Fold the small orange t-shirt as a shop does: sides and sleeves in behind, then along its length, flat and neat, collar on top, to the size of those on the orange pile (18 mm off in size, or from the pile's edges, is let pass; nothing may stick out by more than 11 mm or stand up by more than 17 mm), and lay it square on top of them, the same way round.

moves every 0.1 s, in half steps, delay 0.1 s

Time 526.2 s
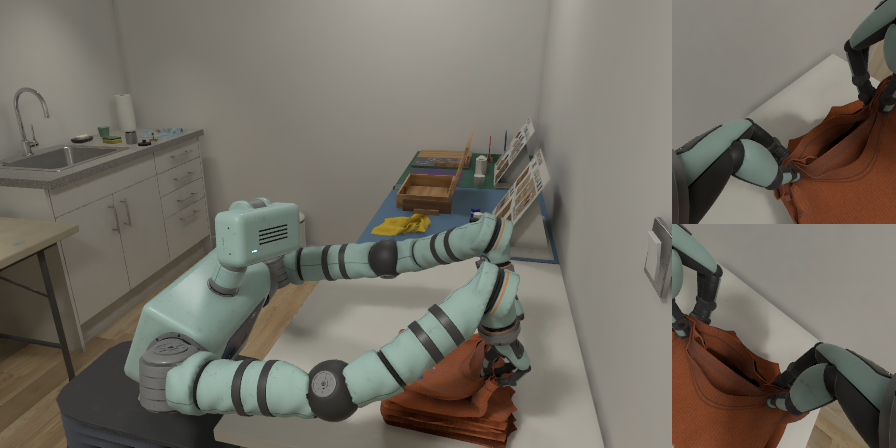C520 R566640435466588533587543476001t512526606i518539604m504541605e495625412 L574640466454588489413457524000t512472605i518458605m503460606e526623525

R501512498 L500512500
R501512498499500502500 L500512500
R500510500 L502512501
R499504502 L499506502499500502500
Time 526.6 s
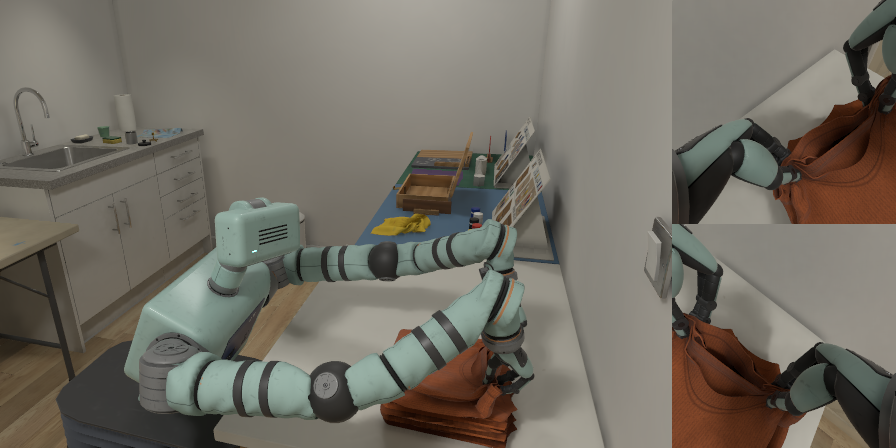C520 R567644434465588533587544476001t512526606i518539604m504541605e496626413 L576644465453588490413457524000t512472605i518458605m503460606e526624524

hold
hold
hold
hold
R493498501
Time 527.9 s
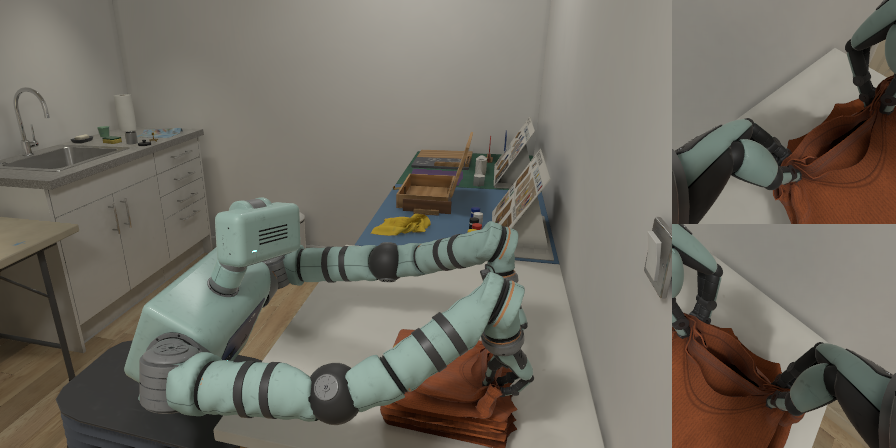C520 R567645435465588533586544475001t512526606i518539604m504541605e496627412 L576645466453587490414456524000t512472605i518458605m503460606e526624524

R497508501501500503500 L497508501501500503500
R497510501503500504500 L497510501
R497510501 L497510501501500503500
R497512501501500503500 L496510500
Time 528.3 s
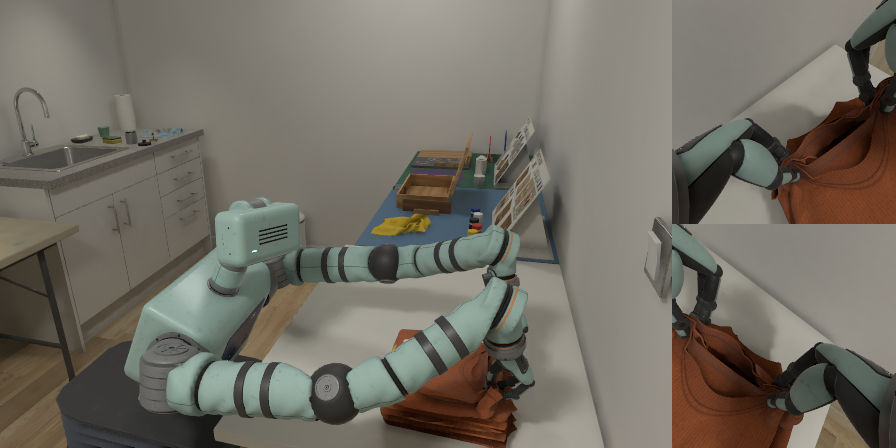C520 R567647435464587534586546476001t512526606i518539604m504541605e496628413 L576647466451587491414454524000t512472605i518458605m503460606e526625523

R497510501 L495510502499500502500i498520490
hold
hold
R494498499 L495498502t504465483
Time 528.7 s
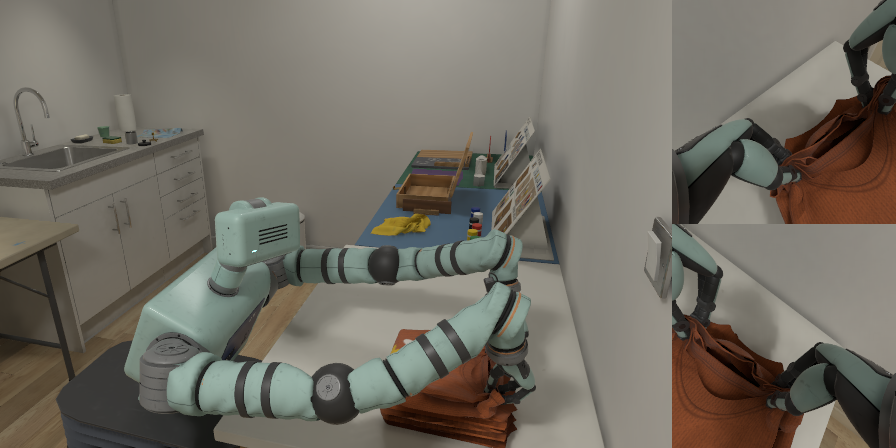C520 R568649435462586534585547476001t512526606i518539604m504541605e496628414 L576649465450586491415453524000t512472605i517458605m503460606e526626522

hold
hold
Rt505535484m500489494 Li498519490
R497498501t503524491i498491495m499497497 L496496503t503476490i499508496m500503496
Rt501502498i500511501m499513500 Lt501498498i500491501m500486500
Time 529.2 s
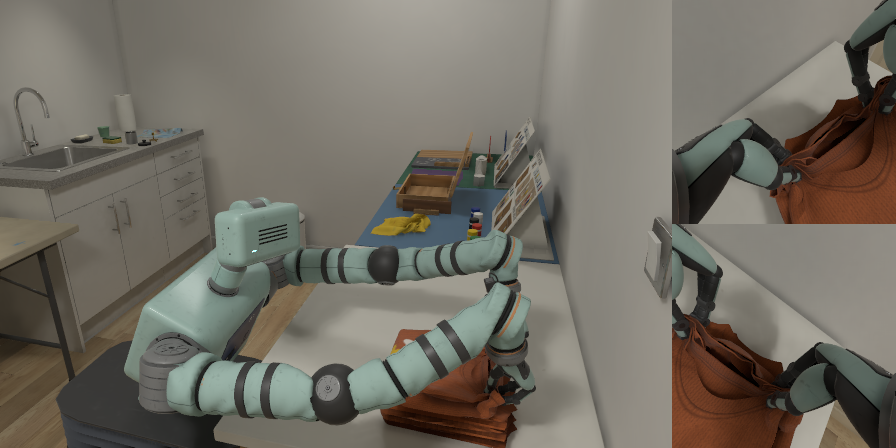C520 R568649434463586534585547476001t512526606i518539604m504541605e496628413 L577649465450586491415453524000t512472606i518458605m503460606e526626522

R496496500t501488499i499525501m500523500 Lt500515500i500478500m500477500
R497496501t501484499i497526500 L496498503t500520500i500480500m501476500
Rt501484499i498519499m501515499 L497496501t500518500i500482499m501485499
Rt500493500i499508500m500507500 Lt500507499i500492499m500494499
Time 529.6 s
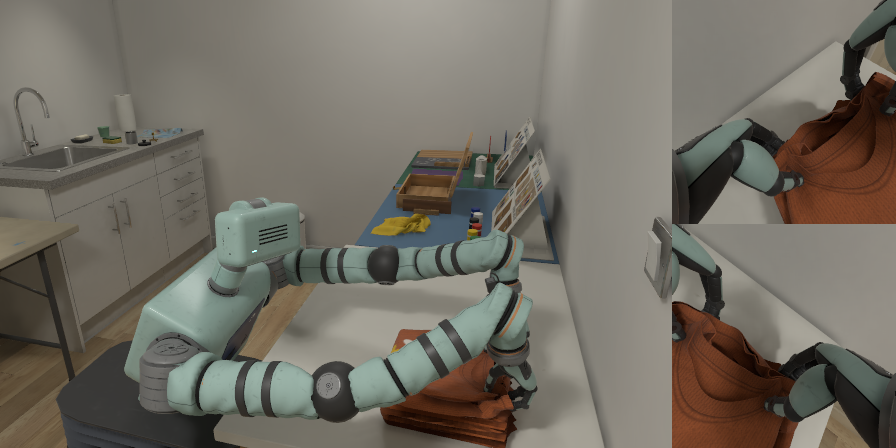C520 R568649434462586534585547476021t513522605i519555606m503557606e496628414 L577649465450586491415453524021t513477605i517444606m503443606e526625522

R495496502i500502500m500504500 L495498502i500498499
R496496500 L496498503
R496496500i500499500m500502500
R497496501 L495496502
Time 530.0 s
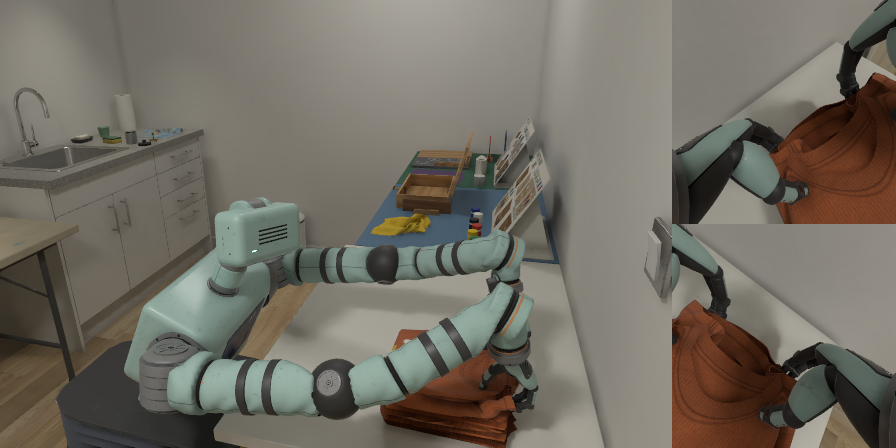C520 R569648434463586534585547476043t513511605i518567605m504566605e496627415 L578649465450586491415453524042t513488604i517434605m503434605e525624520

L495496502
Rm499500500
Rm500499500
hold
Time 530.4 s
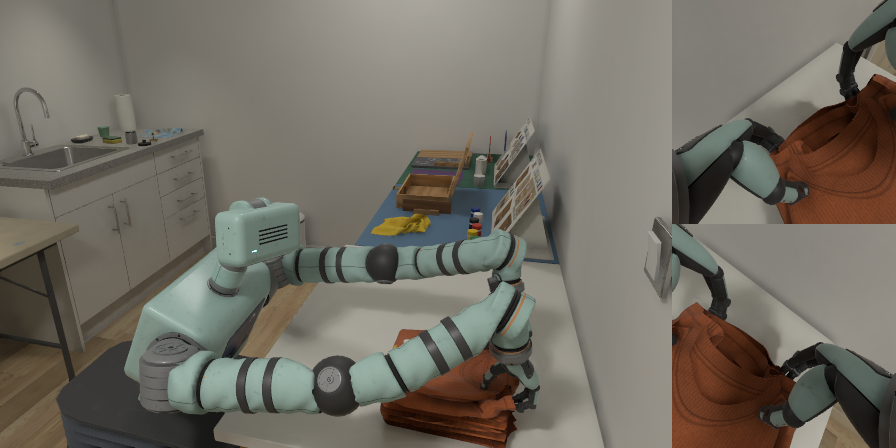C520 R569648434463586534585547476043t513512605i518566605m503567605e497626416 L578648465450586491415453524042t513488604i517434605m503434605e525623520

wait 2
R501496498498500495500 L501496503498500495500
R508496497496500489500 L509496500496500489500
R510494498497500488500 L510496498497500488500
R508494497497500488500 L509494500498500486500
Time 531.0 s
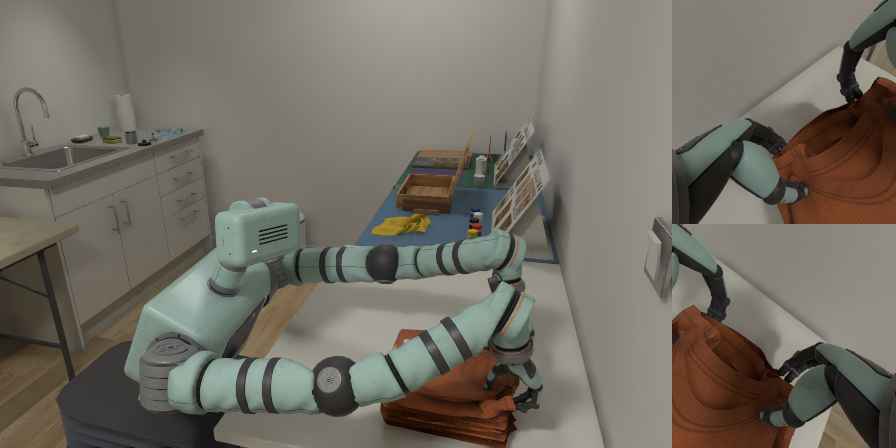C520 R571648434466588533587543475042t513512605i518566605m504567605e497627416 L580648464454588490413457525042t513488604i517434605m503434605e525623520

R505492498495500487500 L506490501496500485500
R503488499495500487500 L502488501495500487500
R500478500497500488500 L501480503496500489500
R500472500497500488500 L499472502496500489500
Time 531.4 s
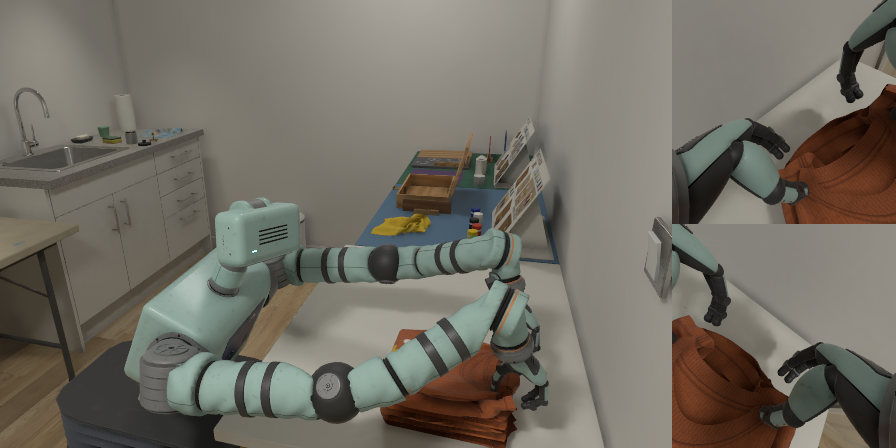C520 R574647433475592530591534474042t513512605i518566605m504567605e496628413 L583647464463592488409467526042t513488604i517434605m503434605e526625523

R497468501499500488500 L497468501496500489500
R496466500498500490500 L496468503496500489500
R494468499497500492500 L494468504497500492500
R491470500497500492500 L491470505497500492500
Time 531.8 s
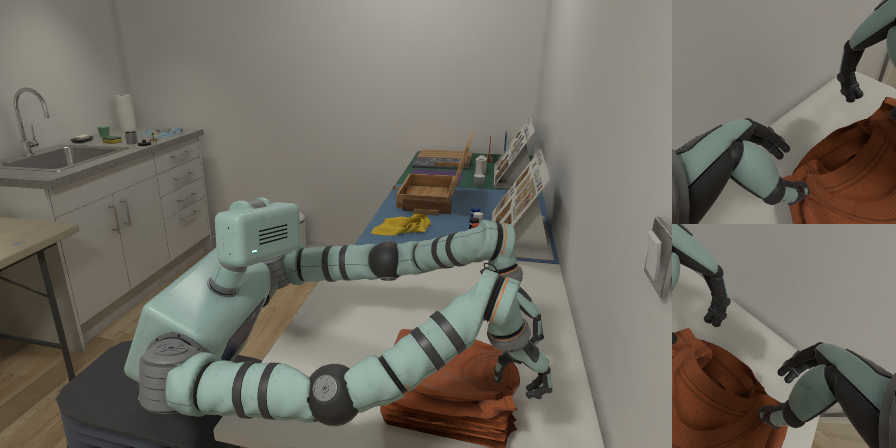C520 R575641433483594529593525474042t513512605i518566605m504567605e495627411 L584641464471594485407475526042t513488604i517434605m503434605e527624525

R488472501 L489472506
R486474502500500496500 L488474507498500495500
R484474501498500495500 L488474507498500495500
R482476500498500495500 L485476508498500495500
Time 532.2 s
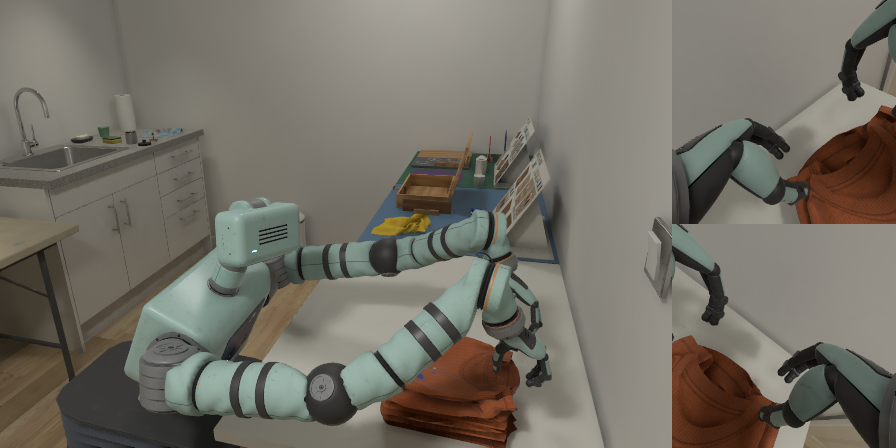C520 R574635432487595527594520473042t513512605i518566605m504567605e494625409 L582635464475596484406480527042t513488604i517434605m503434605e527623528

R481476502498500495500 L482476509498500495500
R481478502500500496500 L482478509
R479478503500500496500 L482478509499500497500
R479480501499500497500 L481480509500500496500
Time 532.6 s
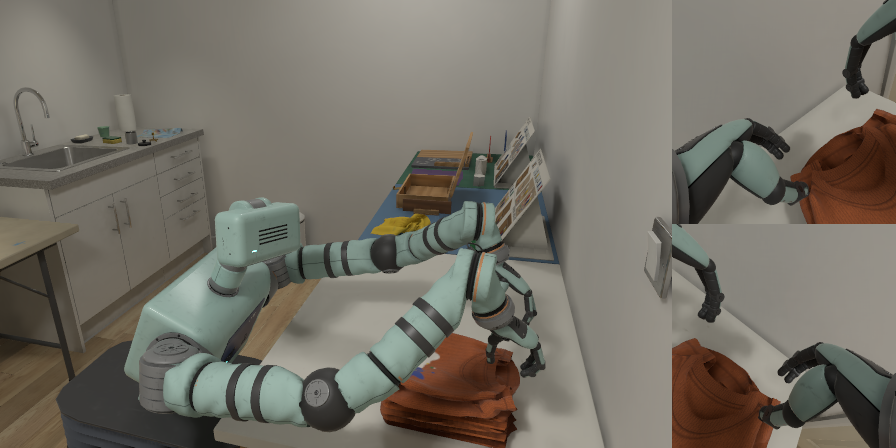C520 R571631433491596526595516473042t513512605i518566605m504567605e493625406 L580631466479596483405484527042t513488604i517434605m503434605e528622532

R486486502 L486488507499500497500
hold
R497498501
L497496501
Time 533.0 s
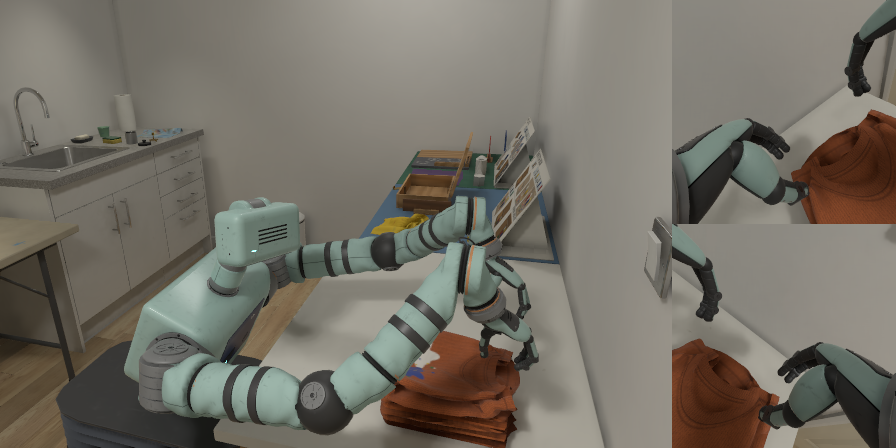C520 R568628433492596526595515473042t513512605i518566605m504567605e492625404 L578628467481596482405486527042t513488604i517434605m503434605e528622534

hold
hold
L497496501
hold
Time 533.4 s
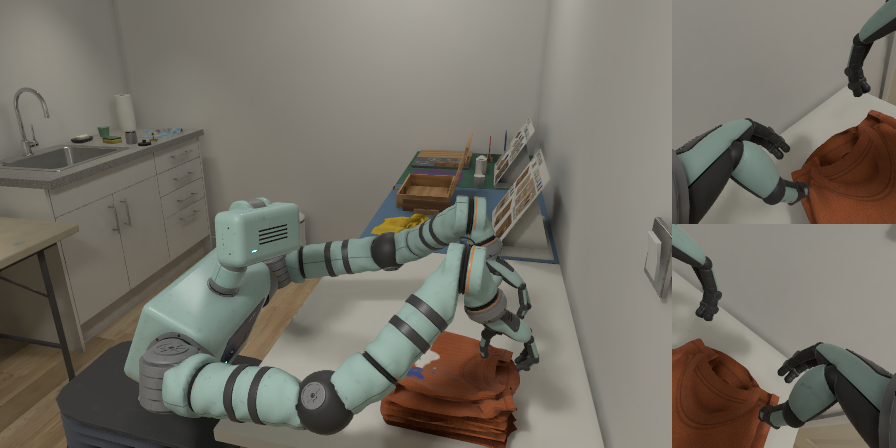C520 R568628433492596526595515473042t513512605i518566605m504567605e492625404 L578628467481596482405486527042t513488604i517434605m503434605e528622534

hold
hold
R479484497498500495500 L485484513499500497500
R464470492 L476472524498500495500
R457466489498500495500 L469466529498500495500
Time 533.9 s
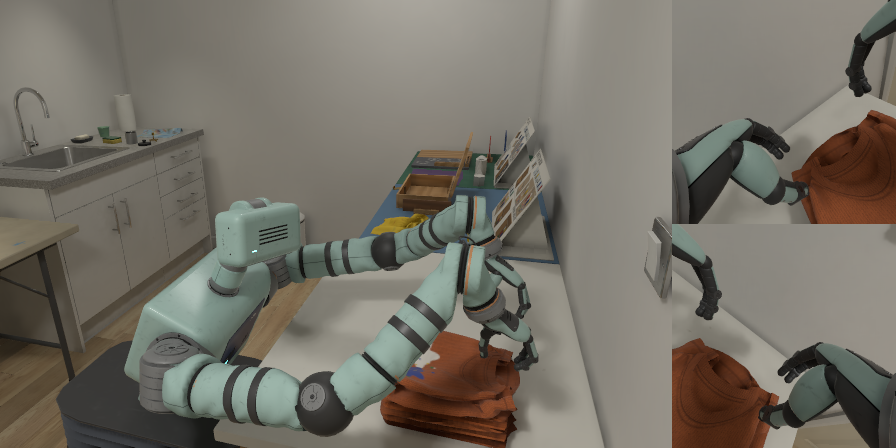C520 R567627432494597525595513473042t513512605i518566605m504567605e492625403 L577627468481597482405487527042t513488604i517434605m503434605e529622535

R454468490499500493500 L465468532498500495500
R452472489499500493500 L464472534498500495500
R450474488498498495500 L463476536499500493500
R446480488498498495500 L461480537499500493500
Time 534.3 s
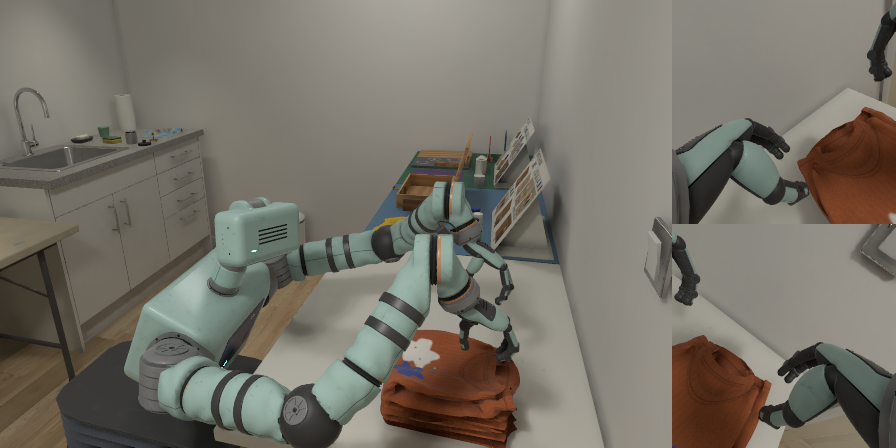C520 R559622430498597524596509473042t513512605i518566605m504567605e487624395 L571622473486597481404491527042t513488604i517434605m503434605e529620544

R445484490498500495500 L460482539498500495500
R445486490498500495500 L460486539497500496500
R447488491498500495500 L459488536499500497500e497506540
R450492494498500495500 L461492532500500496500
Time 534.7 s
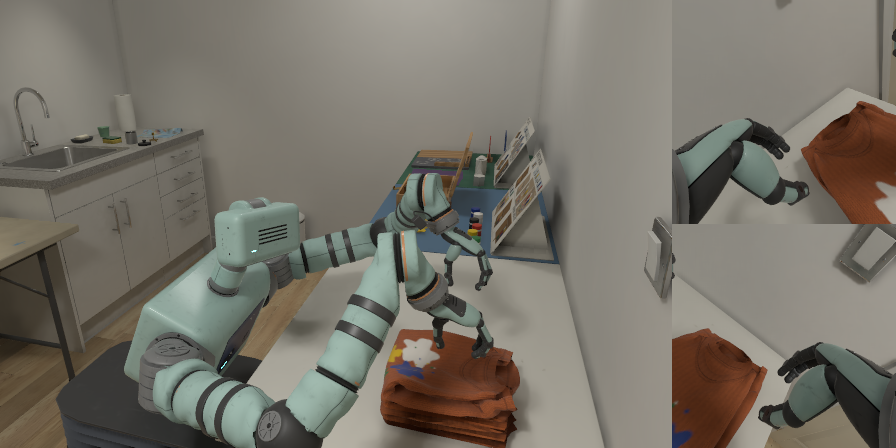C520 R546618427504597522596502473042t513512605i518566605m504567605e480623385 L562618482492597479404497527042t513488604i517434605m503434605e528620556

R454494494 L466494530500500496500
R471494495 L478494518
R489496499500500500500 L490496507
hold
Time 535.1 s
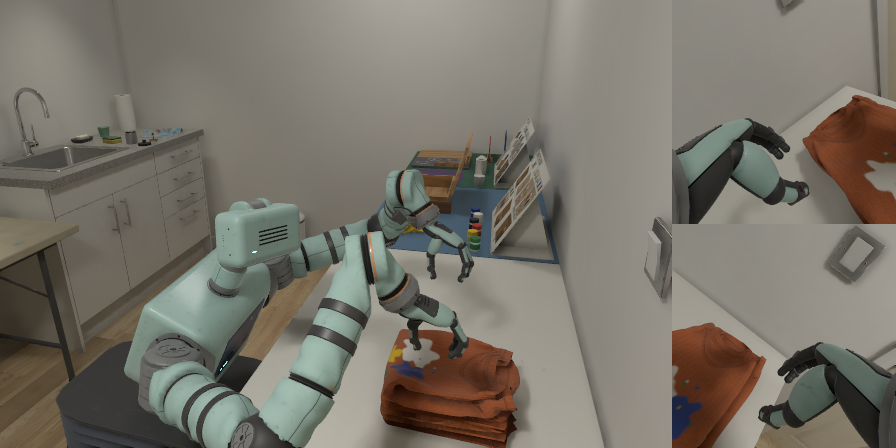C520 R537617425507597521596499473042t513512605i518566605m504567605e474622380 L555617488495597478404501527042t513488604i517434605m503434605e527619563

hold
hold
hold
R499494502
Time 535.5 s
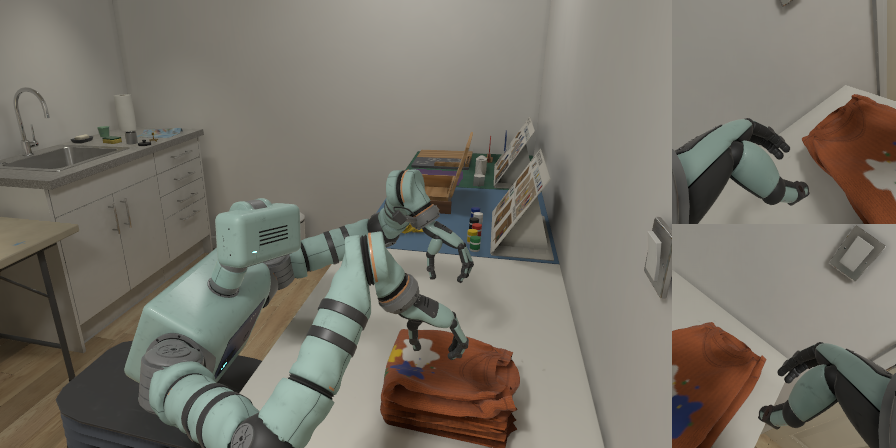C520 R538617425507597521596499473042t513512605i518566605m504567605e474622379 L555617488494597479404500527042t513488604i517434605m503434605e527619563

hold
hold
hold
R498498499 L497498501
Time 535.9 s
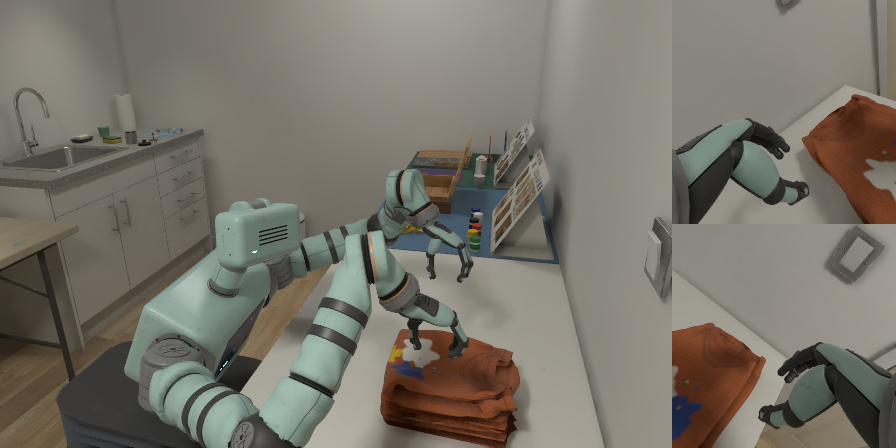C520 R538617425507597521596499473042t513512605i518566605m504567605e474622380 L555617488494597479404500527042t513488604i517434605m503434605e527619563

Re505510504 L499500502e502508496
R499498502e502508505 Le499506497
R498498504e498504504 L497498501e496502498
Re496502505 Le496502500
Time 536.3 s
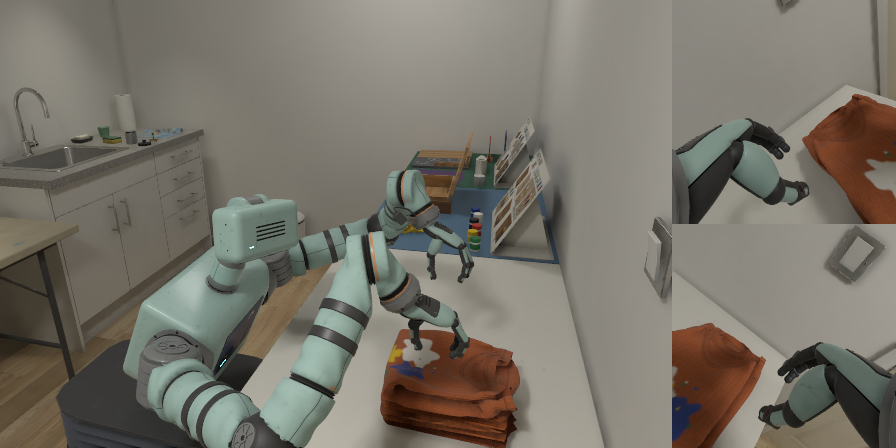C520 R538617425507597521596499473042t513512605i518566605m504567605e474622380 L555617488494597479404500527042t513488604i517434605m503434605e527619563

Re493502506 L498500499e493500501
R498500499e490498507 Le490496502
Re489498506 Le488496503
Re488496507 Le486494502
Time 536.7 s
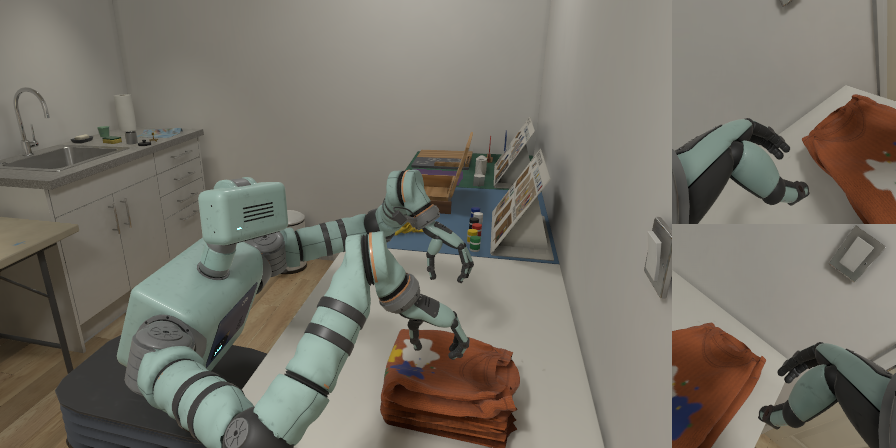C520 R538617425507597521596499473042t513512605i518566605m504567605e471621380 L555617488494597478404500527042t513488604i517434605m503434605e524617564

R499500502e485494508 Le484494501
Re484494510 Le483492503
Re484494510 Le481490502
Re483492512 Le481490502
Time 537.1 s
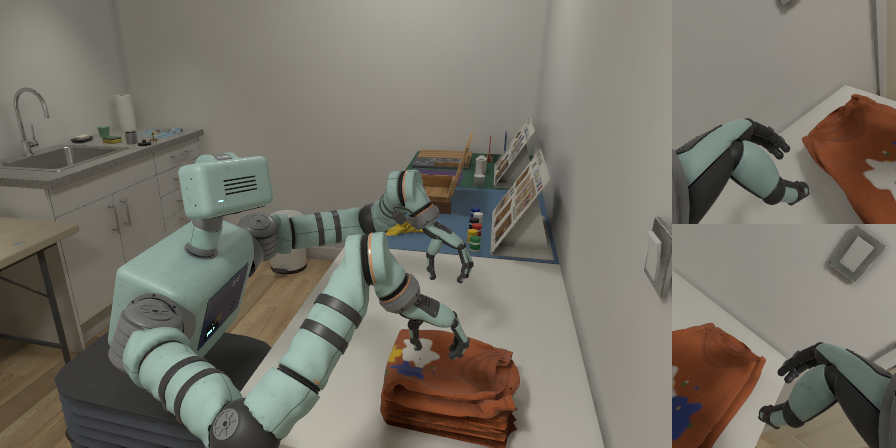C520 R538617425507597521596499473042t513512605i518566605m504567605e468618381 L555617488494597478404500527042t513488604i517434605m503434605e521614566

Re483490512 Le479490501
R497498501e483490512 Le480490500
Re483488512 L497498501e480488500
R497496501e483488512 Le480486500
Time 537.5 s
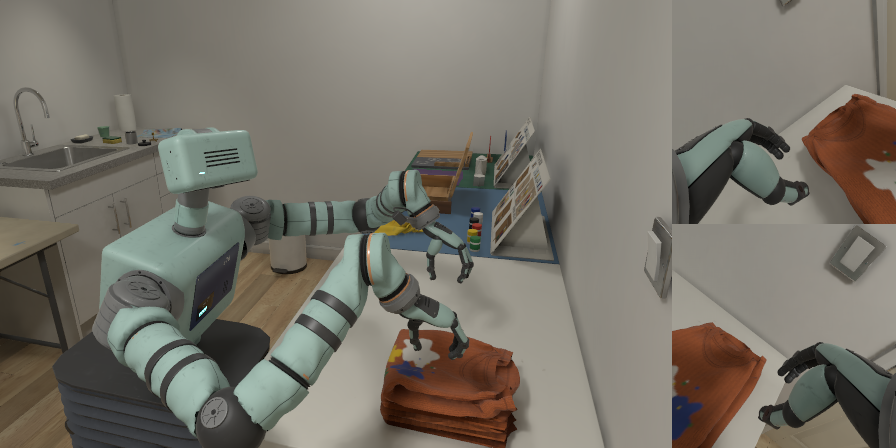C520 R538617425507597521596499473042t513512605i518566605m504567605e463615383 L555618488494597479404500527042t513488604i517434605m503434605e516611567

Re482488514 L497496501e480486500
Re482486514 Le480486500
R497496501e486486511 Le483486499
Re491490509 L497498501e487490499
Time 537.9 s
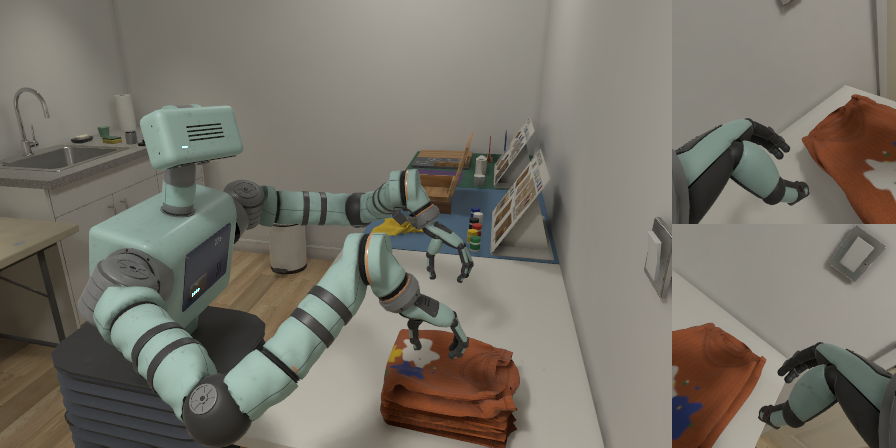C520 R538617425507597521596499473042t513512605i518566605m504567605e459612386 L555617488494597479404500527042t513488604i517434605m503434605e512607567

Re494494508 L499496502e490494498
L499494502e495494497
R497492501 Le496496498
R497494501
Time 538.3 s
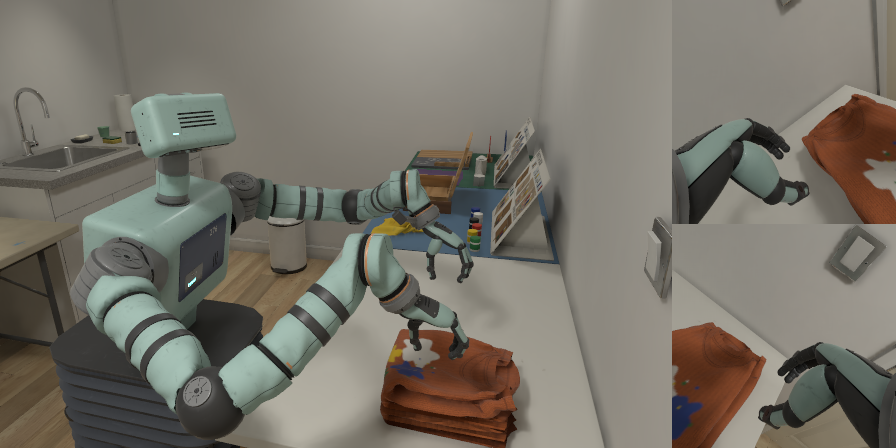C520 R538617425506597521596500473042t513512605i518566605m504567605e457610387 L555618488494597479404500527042t513488604i517434605m503434605e510605568

hold
hold
hold
R499498493499492493500 L502498505497510492500
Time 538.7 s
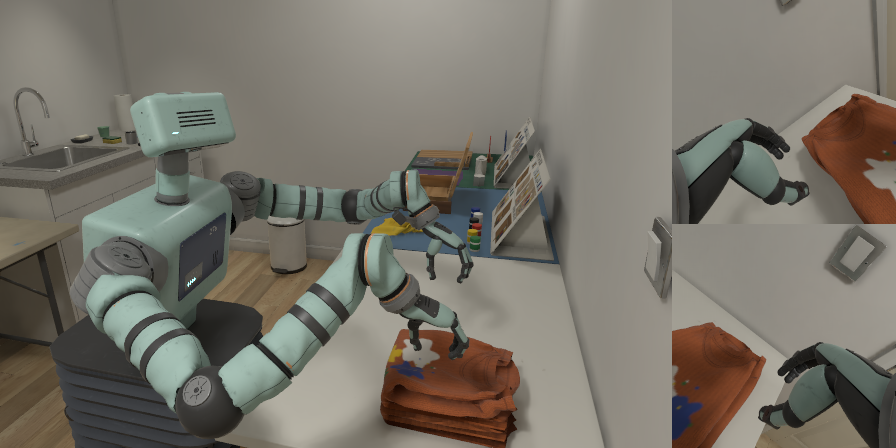C520 R538617425507597521596499473042t513512605i518566605m504567605e456609387 L555617488494597479404500527042t513488604i517434605m503434605e509605568

R501504485498482486500 L508504511495518487500
R501508483497478483500 L509508513494520484500
R501508483495478482500 L509508513494520484500
R501510483495478482500 L509510513494522484500
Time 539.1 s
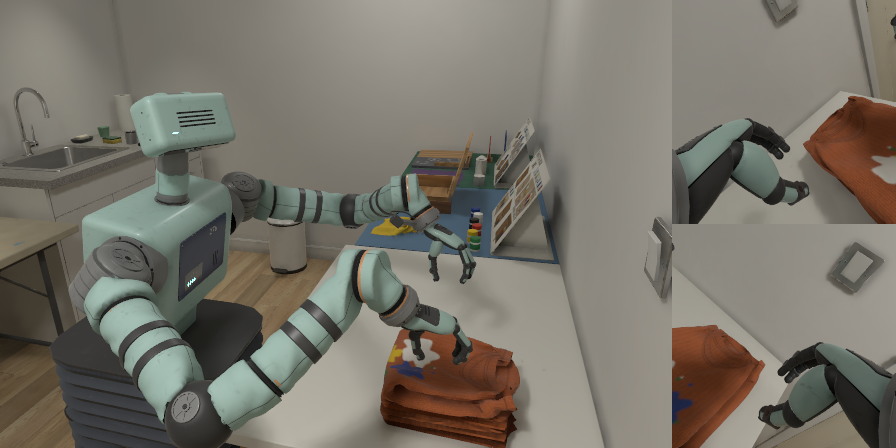C520 R539619422514597521598489486042t513512605i518566605m504567605e453614385 L557619490501597476408510539042t513488604i517434605m503434605e508609571

R501512483495478482500 L509512513495522482500
R501514485495476482500 L510514511493522481500
R501514485495476482500 L510514511493524481500
R502516486496474480500 L510516511493526481500
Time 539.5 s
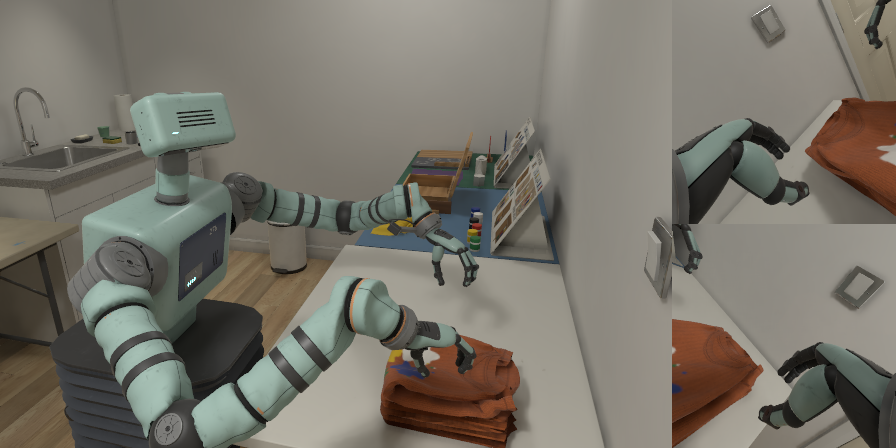C520 R540623418523595521597476504042t513512605i518566605m504567605e447620384 L560623492509595471419524553042t513488604i517434605m503434605e504615576

R503518488496474480500 L509518509493526481500
R503520488494474480500 L510518507494526480500
R503520488494474480500 L510518507492526479500
R503522493499474479500 L508522506489526482500
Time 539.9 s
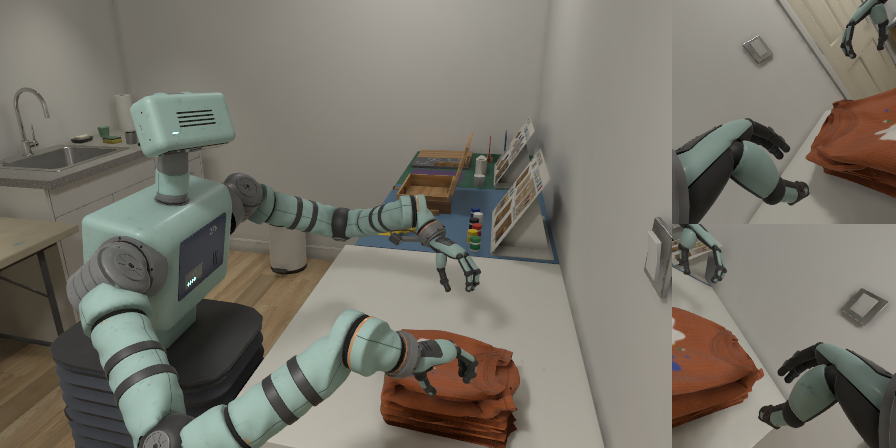C520 R542627415533592523589462524042t513512605i518566605m504567605e443626384 L563627494517592464436538567042t513488604i517434605m503434605e500621580

R504522495504474478500 L508522506485526484500
R505522494508476479500 L508524506483526485500
R504522495508478479500 L507522503482524487500
R502512496504486486500 L504512502488514492500
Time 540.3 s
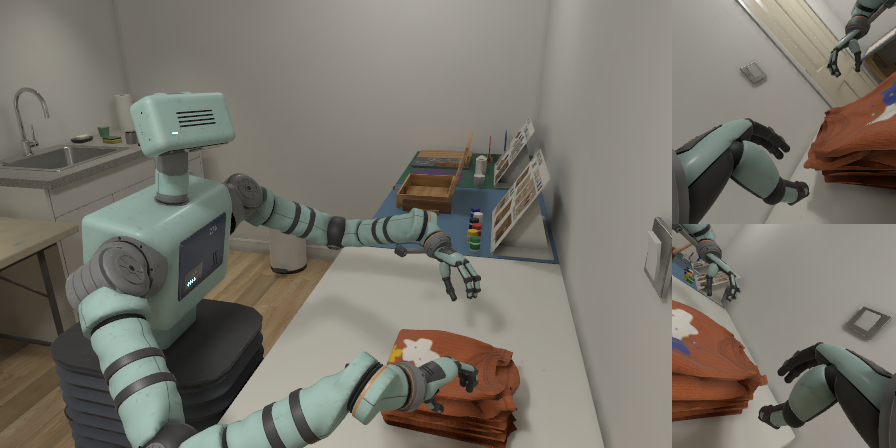C520 R543633414542585533576448538042t513512605i518566605m504567605e440633386 L566633495519585450455552572042t513488604i517434605m503434605e496628581

hold
hold
R496496503
hold
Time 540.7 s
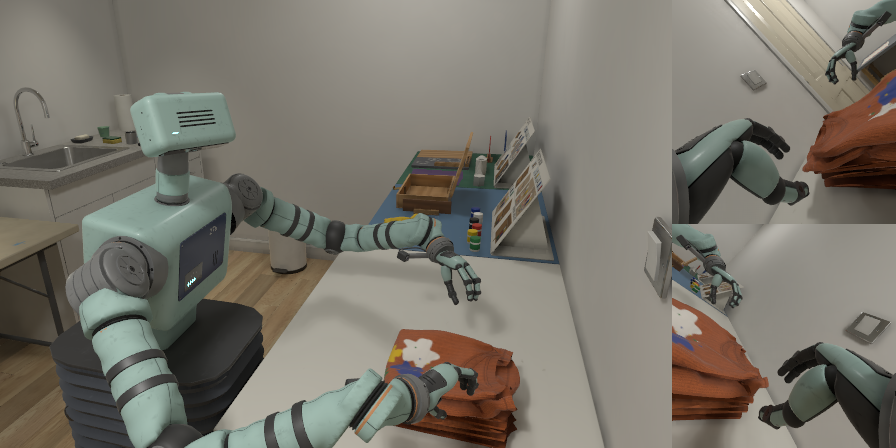C520 R544634414544582536572444540042t513512605i518566605m504567605e440635388 L566634495518582446459556572042t513488604i517434605m503434605e495631579

hold
R500498500 L500496500
L500496500
hold
hold
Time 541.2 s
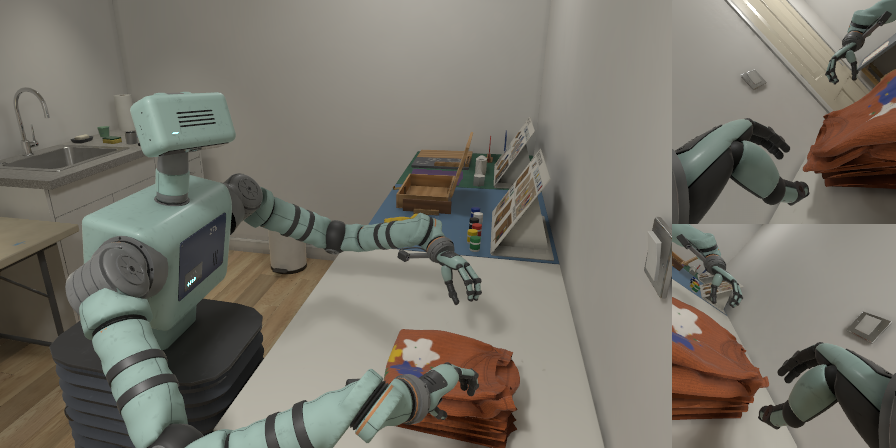C520 R544634414543583536573444540042t513512605i518566605m504567605e440635388 L567634495518582447459556572042t513488604i517434605m503434605e495631579

R498510499503490493500 L501510503494512495500
R502524496508482484500 L505524504485522489500
R504526495508480482500 L505528503484522488500
R504524495508480482500 L506526501483522490500
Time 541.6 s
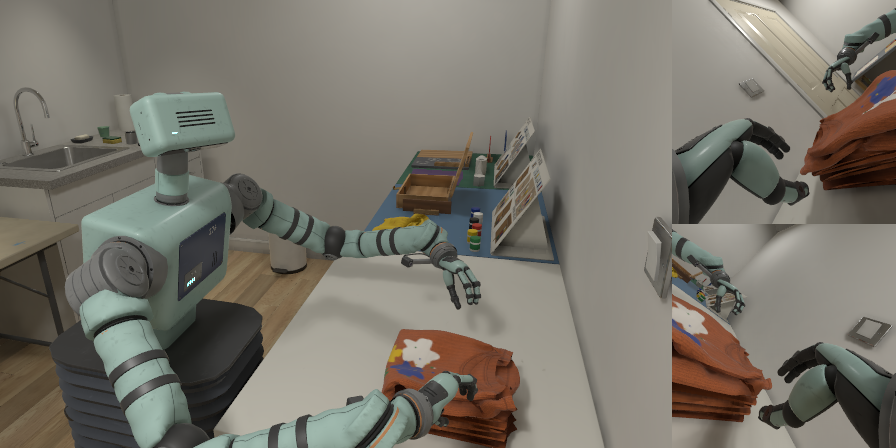C520 R545638413546578543564437544042t513512605i518566605m504567605e441637391 L567638495517578439469563572042t513488604i517434605m503434605e495634576

R502522496508480482500 L506524501485522491500
R501524498506480483500 L506522501485520489500
R501522498506482483500 L504522500485518489500
R501520498507484486500 L504520500486518491500
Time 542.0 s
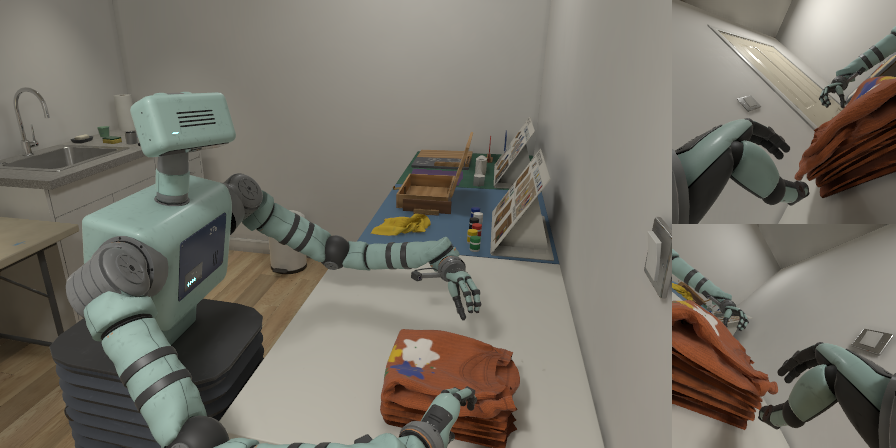C520 R546644413548568555548427549042t513512605i518566605m504567605e446639396 L569643495512568428486573567042t513488604i517434605m503434605e495637568

R500510500504490491500 L500512500492512494500
hold
L497496501
hold
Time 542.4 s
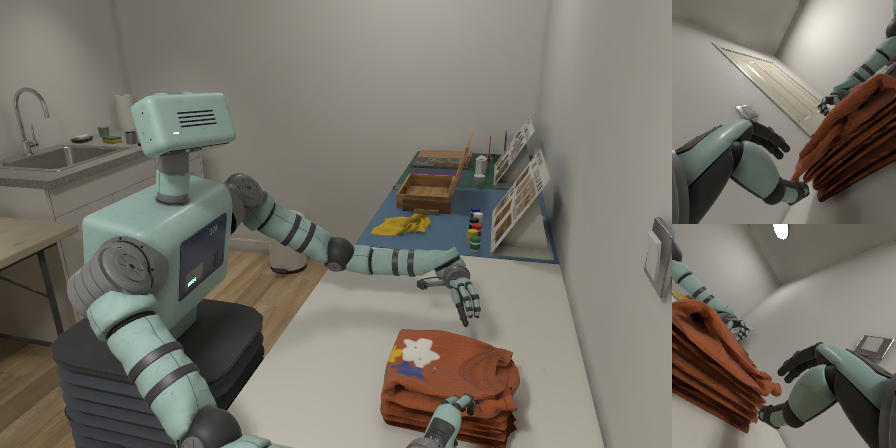C520 R546646413549564560540423550042t513512605i518566605m504567605e450637399 L570646494509564424493577564042t513488604i517434605m503434605e497636562

hold
R502494505500502500500 L502492490499498502500
R503488512501502498500 L507486481497496501500
R504486515503502499500 L507486477
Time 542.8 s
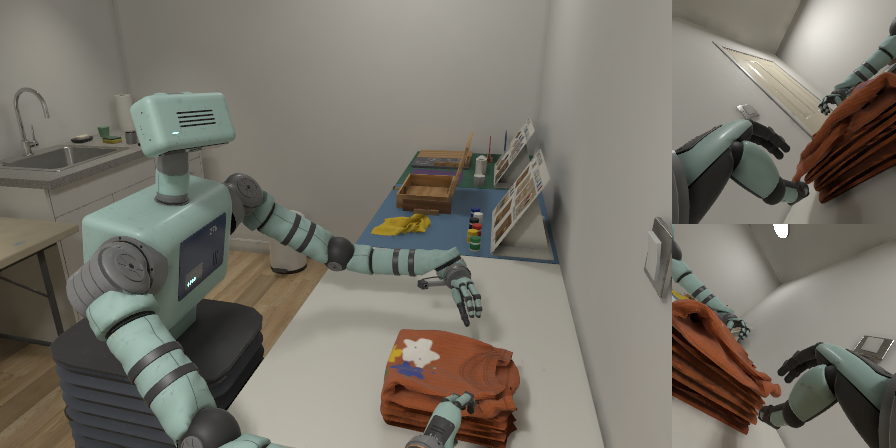C520 R546646413549564559541423549042t513512605i518566605m504567605e450637399 L570646494509564424493577563042t513488604i517434605m503434605e497635561

R506488516504502497500 L507486477496498498500
R505490518502504496500 L507486477496496498500
R506490520502504496500 L505488476496496498500
R508490521504504497500 L503488475496496500500
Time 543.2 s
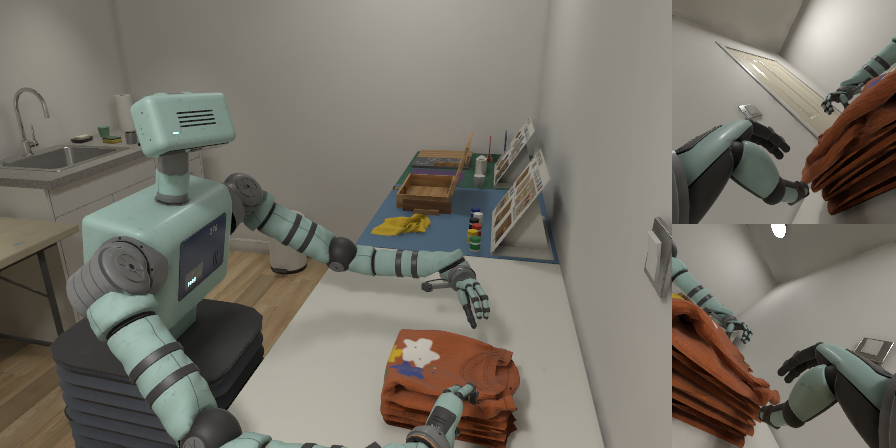C520 R548644417552562559540421547042t513512605i518566605m504567605e450639401 L573643487511562422491579561042t513488604i517434605m503434605e499634557

R508492521 L503488475
R507492523503502499500 L503490475496496498500
R509492524504504497500 L501492474496496498500
R509496524504504497500 L501494474496496500500
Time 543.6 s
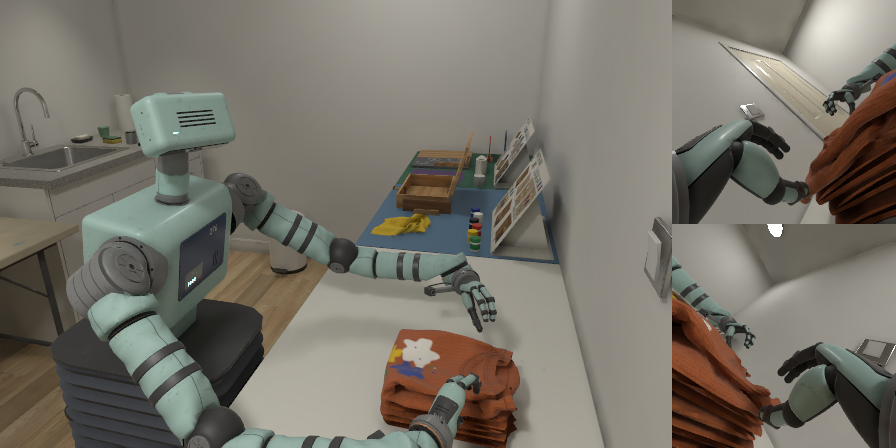C520 R551642422554560560540420544042t513512605i518566605m504567605e450640403 L574642481514559421490580559042t513488604i517434605m503434605e500633553

R509496524504502497500 L498494475496496500500
R508496526502502496500 L496496476
R508498526 L495498478
R507502523 L494498480
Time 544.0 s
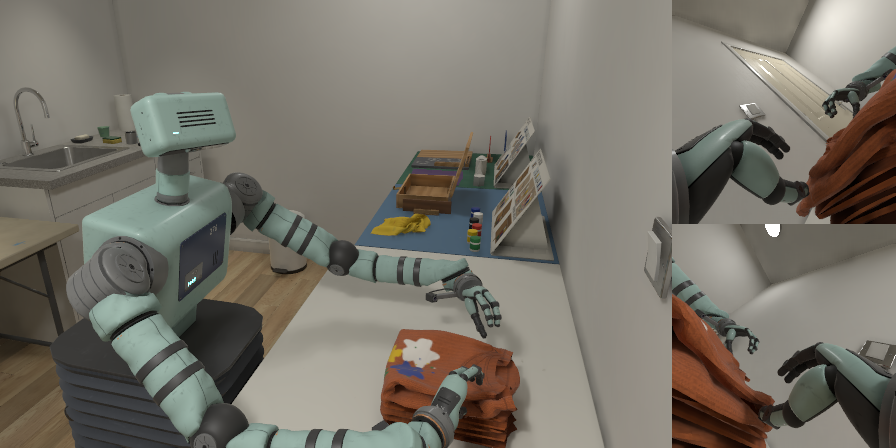C520 R553642426556558560540418542042t513512605i518566605m504567605e451642407 L575641476515558420489582557042t513488604i517434605m503434605e500632549

R506502520 L495500482
R501508516 L494508489
R499512511 L494516493
R497508505 L495510497
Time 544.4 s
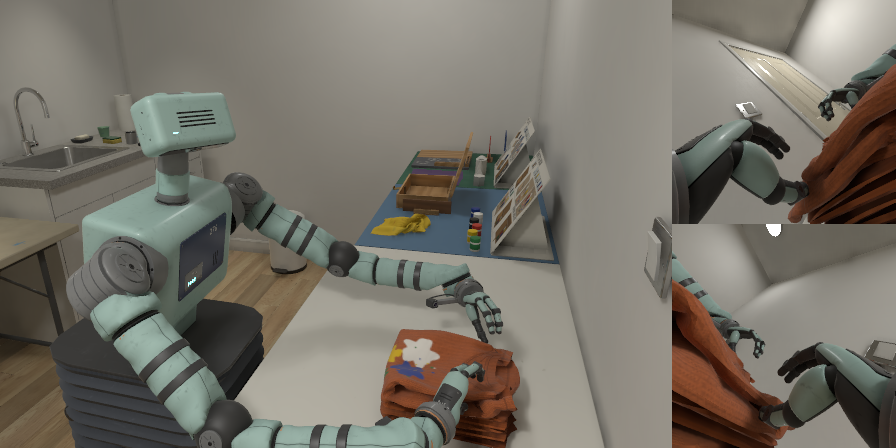C520 R555644431556557560539418542042t513512605i518566605m504567605e452642410 L575643472515558420489582557042t513488604i517434605m503434605e500632545

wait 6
Rt500501500
hold
hold
R500496504 L496496500
R501496507 L495496497
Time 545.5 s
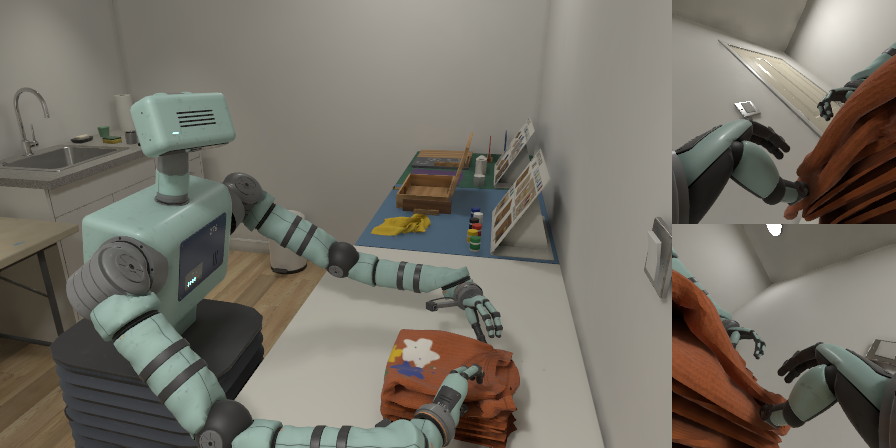C520 R555645431556558560539418542041t513513605i518566605m504567605e452643410 L574645472515558420489582557042t513488604i517434605m503434605e500632545

R500496509 L494496495
R499496511t500499500 L494496495
R499496511 L494496493
R499496511 L493496492
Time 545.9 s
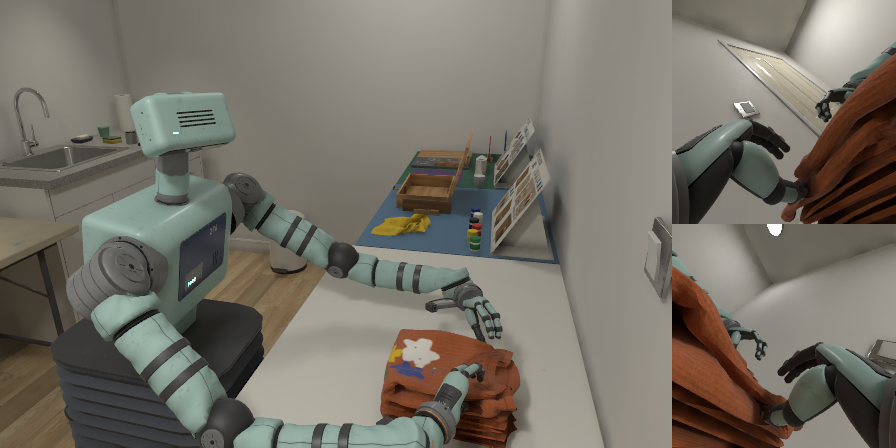C520 R555645433556558559539418542041t513513605i518566605m504567605e453643411 L574645471515558420489582557042t513488604i517434605m503434605e499632544

R501496512 L493496492
R501496512 L494496493
R499496511 L494496493
R499496511 L494496493
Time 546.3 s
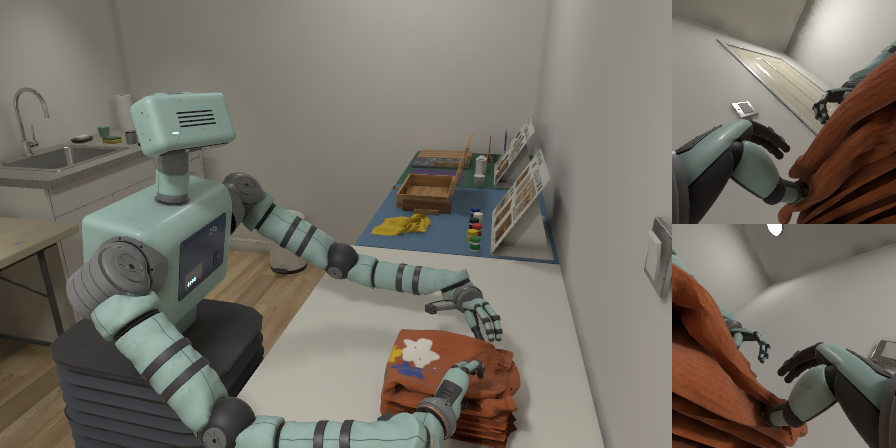C520 R556645435556558560539418542042t512512605i518566605m504567605e453643412 L573645469515558420489582557042t513488604i517434605m503434605e499632543

R500496509 L494496495
R499496506 L494496495
R497496505t501500499
hold
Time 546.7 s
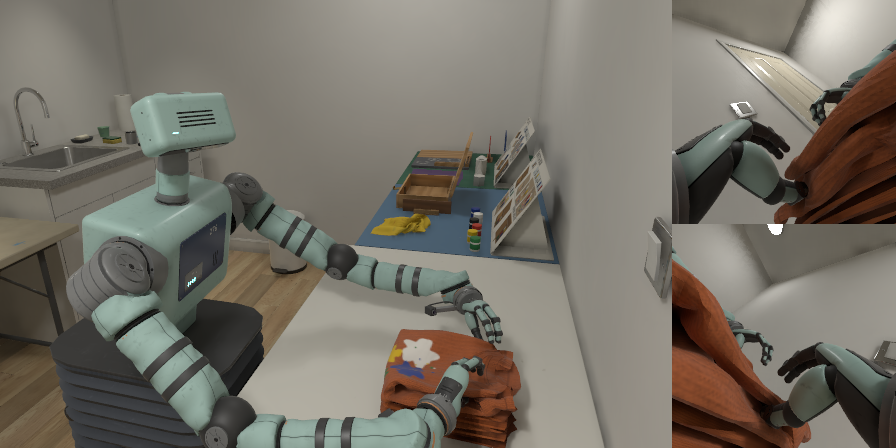C520 R556645437556558560539418542042t512512605i518566605m504567605e453643413 L573645467515558420489582557042t513488604i517434605m503434605e499632542

Rt501500500
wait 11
Rt500500501
Rt500505500i500495500m500495500 Lt500494500i500504500m500505500
R496496498 L496496503
Rt500505500i500495500m500495500 L496494505i500505500m500505500
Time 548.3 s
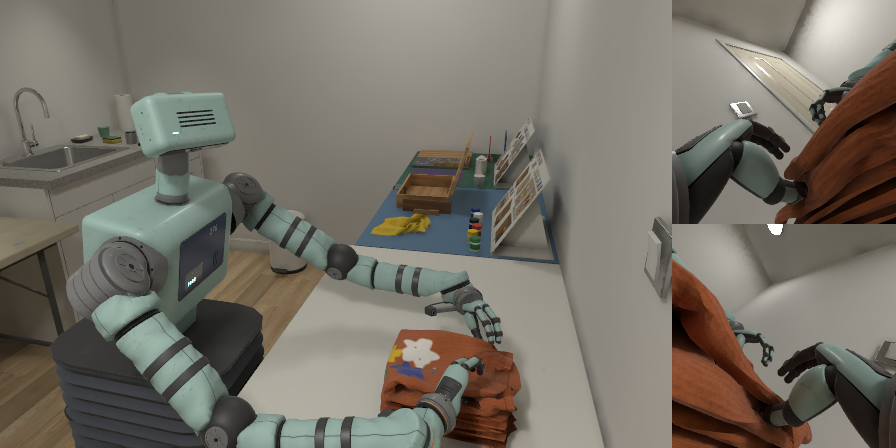C520 R556645437556558560539418542040t513513605i518565605m504565605e453643413 L573645467515558420489582557040t513487604i517435605m503435605e499632542

R496496498t500504500i500495500m500495500 L495494506t500496500i500504500m500505500
Rt500504500i500495500m500495500 Lt500496500i500504500m500505500
R496496500t500504500i500495500m500495500 L496496505i500504500m500505500
R494496499t500505500i500495500m500495500 L496496505t500496500i500504500m500505500
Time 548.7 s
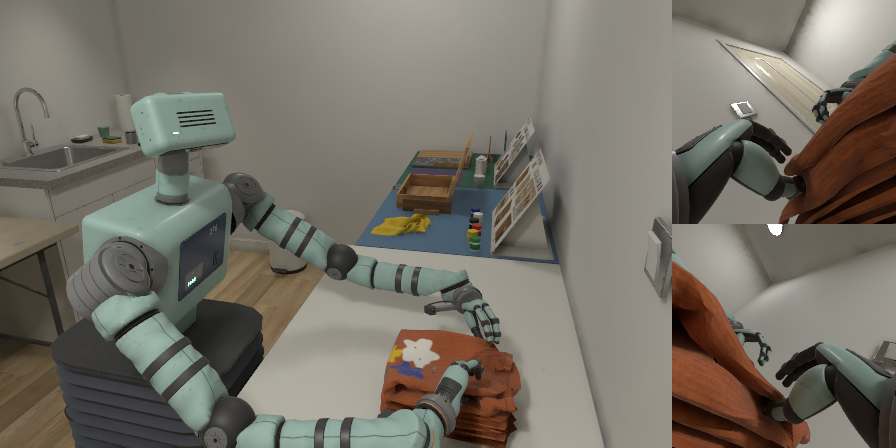C520 R556645437556558560539418542028t513518605i518559605m504559605e453643413 L573644468515558420489582557028t513481604i517440605m503441605e499633543

R495496497t500505500i500495500m500495500 L496496505t500496500i500504500m500505500
Rt500505500i500495500m500495500 L496496505t500496500i500504500m500505500
R496496498t500505500i500495500m500495500 L496496505t500496500i500504500m500505500
Rt499505500i500495500m500495500 L496496505t500496500i500504500m500505500
